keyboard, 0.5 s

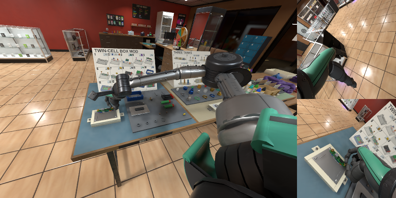R -157 365 398, -4 100 4, -61 -6 79, 0, tips 11 40 105, 23 54 108, 7 44 72, -10 41 65, -21 40 58. L -543 102 -3, 0 100 0, 95 0 -31, 96, tips 15 12 123, 21 -106 124, 4 -106 125, -13 -107 122, -28 -104 102. Base. Head -40 30. Camera 400, 5 59 81, 100 -9 0

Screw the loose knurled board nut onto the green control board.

R> thumb 3 0 0 index -3 1 0 little 0 0 1
